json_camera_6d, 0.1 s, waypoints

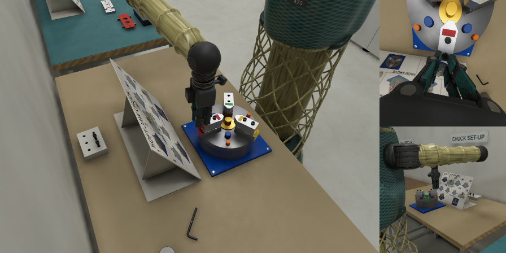R 37 -27 897, -1 65 76, 30 72 -62, 17. Base. Camera 832, 1 -65 -76
{"arm": {"position": [0.037, -0.027, 0.897], "rotation": [0.953, -0.226, 0.202, 0.303, 0.721, -0.623], "gripper": 0.017}, "base": [0.000, 0.000, 0.000]}

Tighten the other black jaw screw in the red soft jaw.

{"arm": {"position": [0.044, -0.020, 0.891], "rotation": [0.583, -0.612, 0.535, 0.812, 0.445, -0.376], "gripper": 0.017}, "base": [0.000, 0.000, 0.000]}
